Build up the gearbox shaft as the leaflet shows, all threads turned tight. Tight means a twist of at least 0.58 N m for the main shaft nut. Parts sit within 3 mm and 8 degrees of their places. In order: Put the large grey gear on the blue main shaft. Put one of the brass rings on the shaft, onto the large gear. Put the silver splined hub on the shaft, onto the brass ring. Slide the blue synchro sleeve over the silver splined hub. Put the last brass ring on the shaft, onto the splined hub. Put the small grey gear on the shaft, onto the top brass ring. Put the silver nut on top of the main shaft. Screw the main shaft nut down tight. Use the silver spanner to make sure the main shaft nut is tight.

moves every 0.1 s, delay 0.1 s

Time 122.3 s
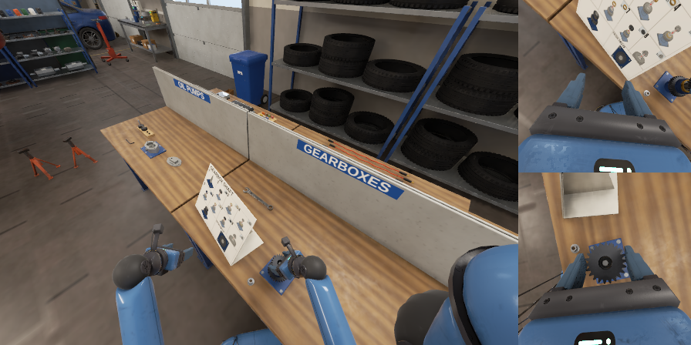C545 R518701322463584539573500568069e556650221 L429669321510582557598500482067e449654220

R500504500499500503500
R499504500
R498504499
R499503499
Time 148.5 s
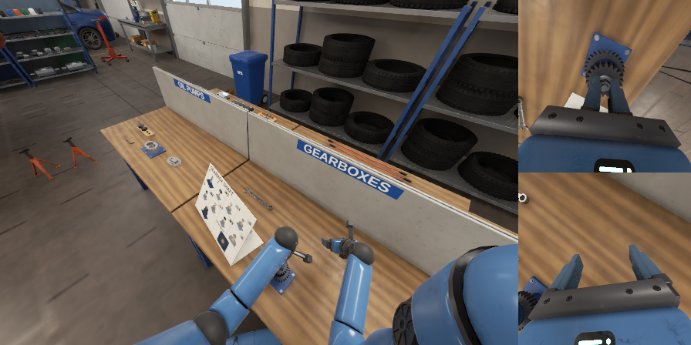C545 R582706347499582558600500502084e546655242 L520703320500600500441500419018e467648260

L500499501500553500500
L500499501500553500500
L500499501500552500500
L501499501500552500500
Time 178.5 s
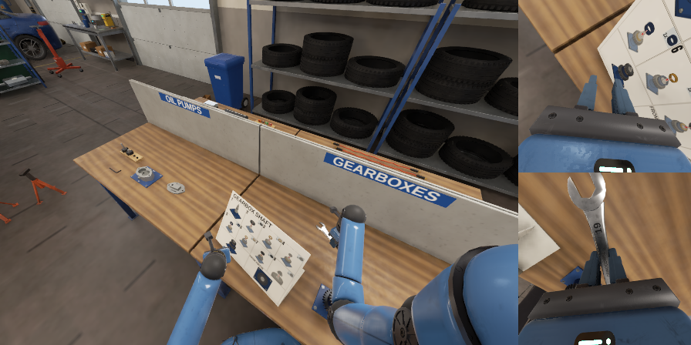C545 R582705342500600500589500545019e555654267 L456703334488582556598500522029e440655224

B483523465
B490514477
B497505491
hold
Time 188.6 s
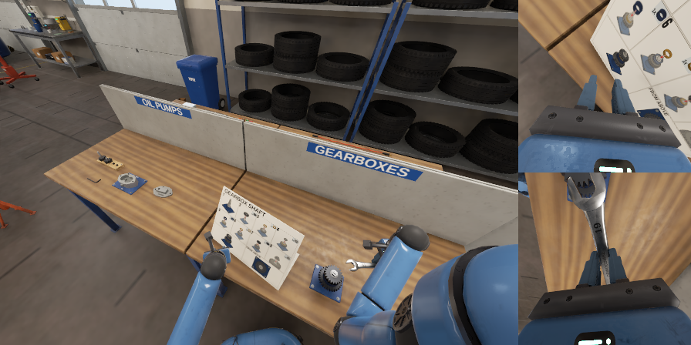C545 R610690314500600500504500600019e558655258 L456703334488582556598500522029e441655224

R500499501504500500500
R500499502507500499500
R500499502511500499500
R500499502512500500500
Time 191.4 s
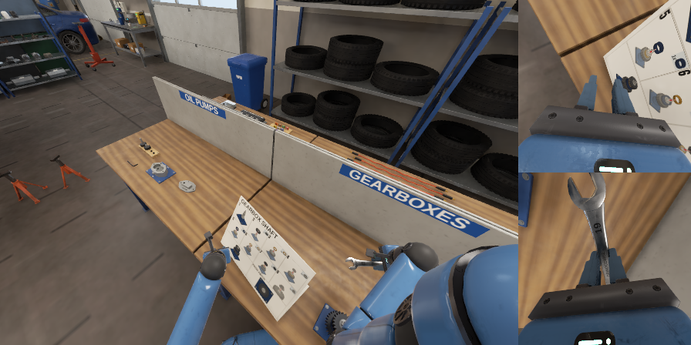C545 R610690316501597525504475597019e551655251 L456703334488582556598500522029e440655224

hold
R499494499
R500492505
R499494517499500500500
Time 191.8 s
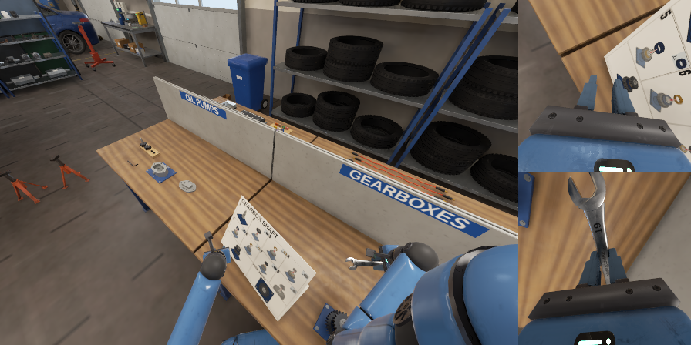C545 R610689316501597525504475597019e552656252 L456703334488582556598500522029e441655225

R497498528
R493502539498501500500
R490504546498502500500
R487506549498504501500
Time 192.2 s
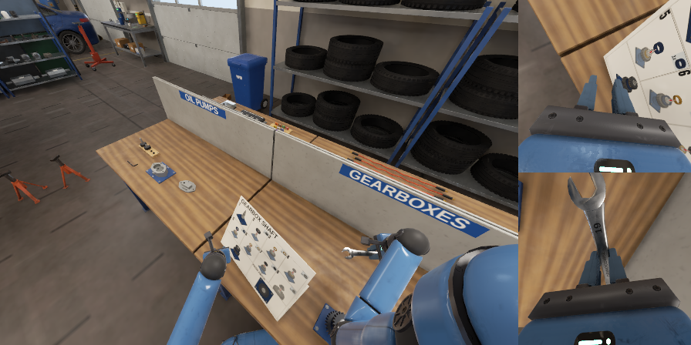C545 R608688327501597523505477597019e556655257 L456703334488582556598500522029e441655224

R486509549498506501500
R484511549498507500500
R482512548498509500500
R480514546497510501500
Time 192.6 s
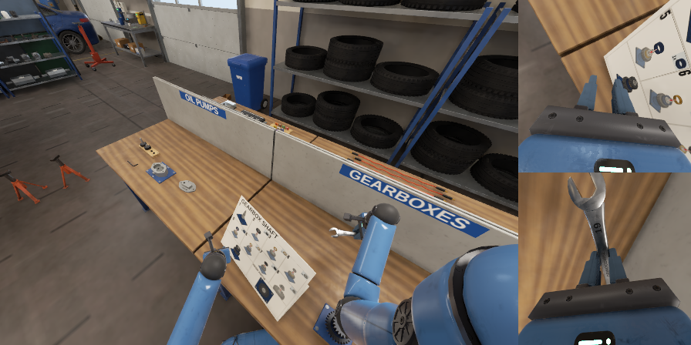C545 R602692349502598519513481597019e562652271 L456703334488582556598500522029e441655224

R478515544497511501500
R475516541497512501500
R472518539497512501500
R469520536498511501500
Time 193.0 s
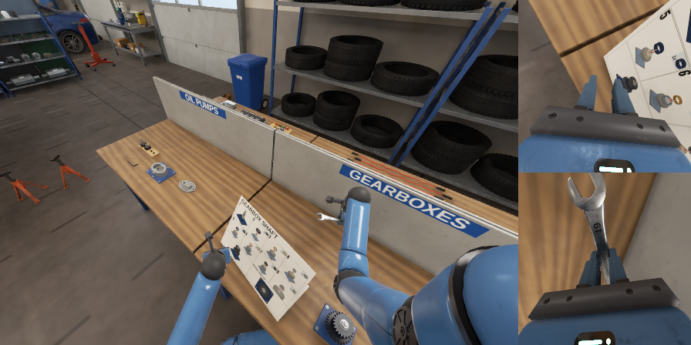C545 R592699369504599513530487595019e563647286 L456703334488582556598500522029e441655224

R466522532498511501500
R462524525497511502500
R459524519497511502500
R456525511498510502500
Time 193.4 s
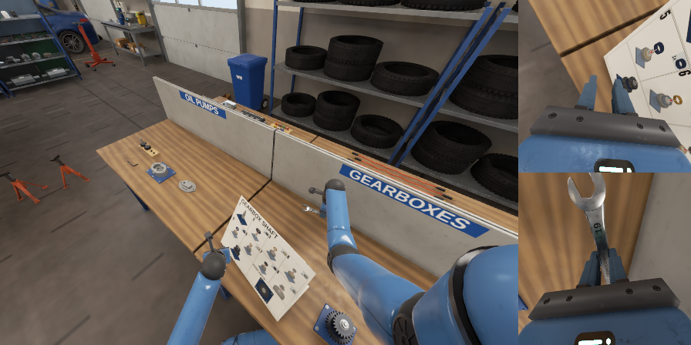C545 R577710383504600507545492589019e560639301 L456703334488582556598500522029e441655224

R455526504498509502500
R455526495498508502500
R455524489498507502500
R459523482499506502500
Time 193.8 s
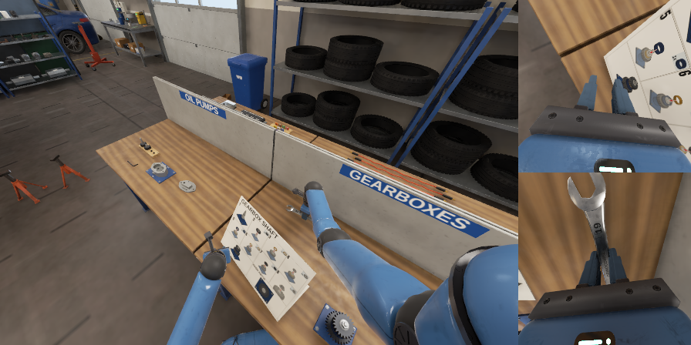C545 R557721385502600503558497582019e553634309 L456703334488582556598500522029e441655224

R465521480499504501500
R475517483499502501500
R485512490499501501500
R494510494
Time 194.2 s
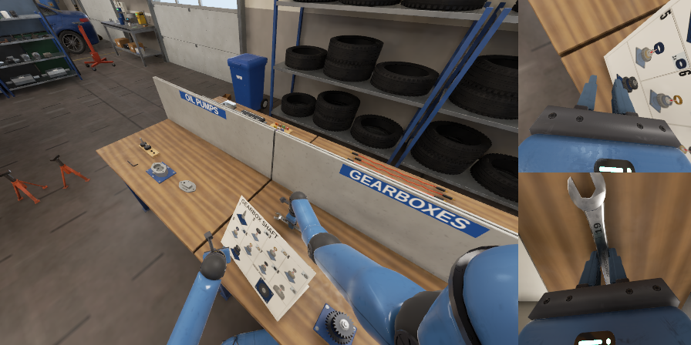C545 R542731378501600501563499578019e546636306 L456703334488582556598500522029e441655224

R499506498
R500502500
hold
R500499500
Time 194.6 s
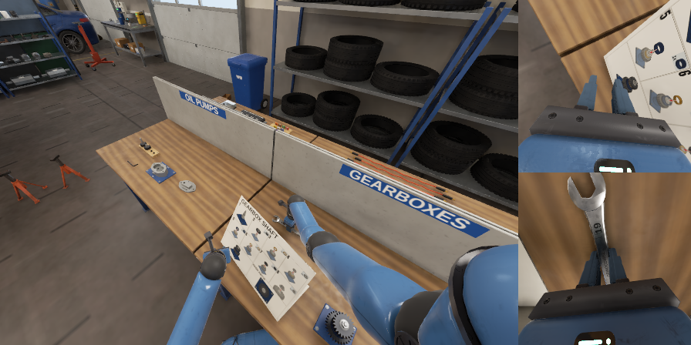C545 R540734376500600500563500577019e545635307 L456703334488582556598500522029e441655224

hold
R500499500500500500517
hold
hold
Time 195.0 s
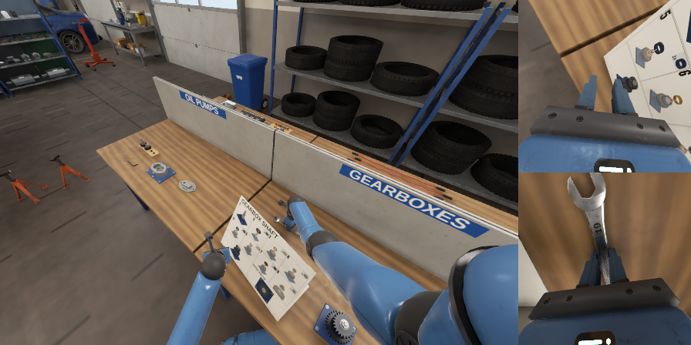C545 R540734377500600500563500577019e546635308 L456703334488582556598500522029e441655224

hold
hold
hold
hold
hold
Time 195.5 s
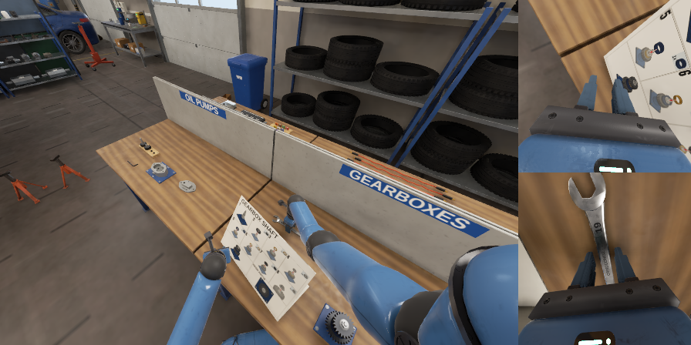C545 R540734377500600500563500577036e546635308 L456703334488582556598500522029e441655224

R500494500
R501486500
R505474501
R510465502
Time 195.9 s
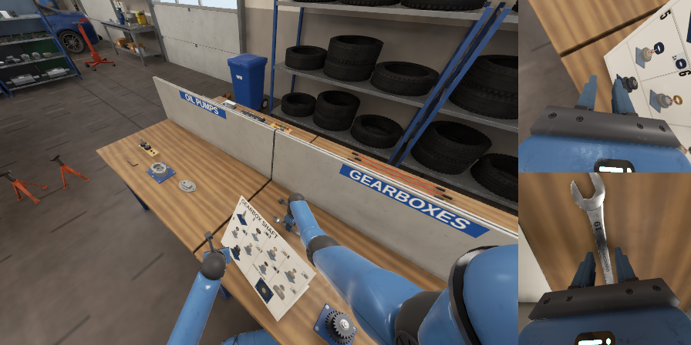C545 R540731377500600500563500577036e546637305 L456703334488582556598500522029e441655224

R515463504
R517466505
R515474505
R509485504
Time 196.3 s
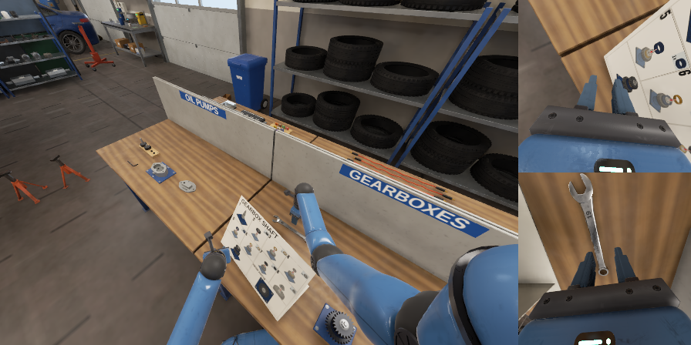C545 R547714379500600500563500577036e549641300 L456703334488582556598500522029e441655224

R504493502
hold
hold
hold
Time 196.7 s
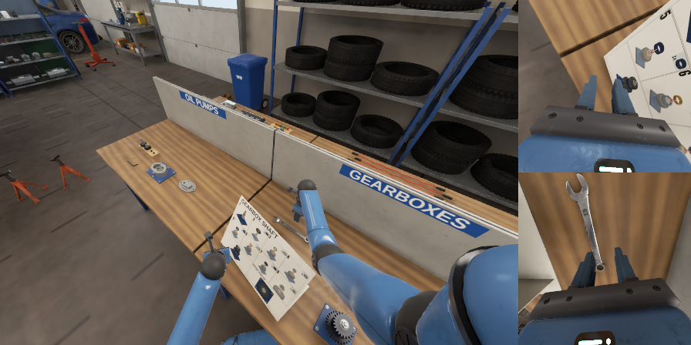C545 R549711379500600500563500577036e550640300 L456703334488582556598500522029e441655224

hold
hold
hold
hold
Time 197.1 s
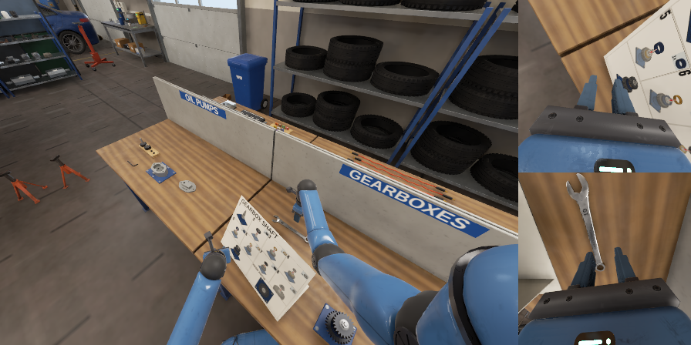C545 R549711379500600500563500577036e549640300 L456703334488582556598500522029e441655224

hold
hold
hold
hold
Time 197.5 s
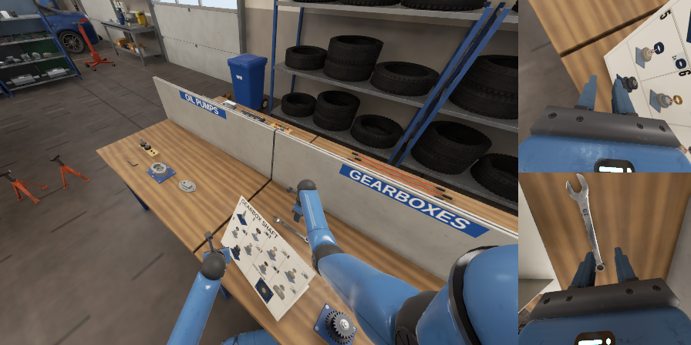C545 R549712379500600500563500577036e550640300 L456703334488582556598500522029e441655224

done
